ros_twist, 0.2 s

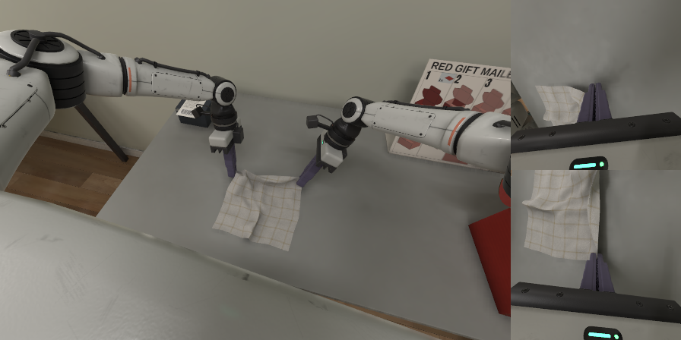R 506 -11 28, -25 30 -92, 97 6 -24, 2. L 471 208 28, -24 -12 -96, 97 6 -25, 2. Base. Head 18 55. Camera 139 22 575, 54 18 -82, 31 -95 0

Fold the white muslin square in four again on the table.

right_twist: {linear: {x: 0.015, y: 0.002, z: 0.000}, angular: {x: -0.14, y: -0.17, z: 0.02}}
right_gripper: {position: 0.014}
left_twist: {linear: {x: 0.023, y: 0.000, z: -0.005}, angular: {x: 0.05, y: -0.17, z: -0.02}}
left_gripper: {position: 0.013}
cmd_vel: {linear: {x: 0.000, y: 0.000}, angular: {z: 0.00}}
head: {pan: 0.00, tilt: 0.00}
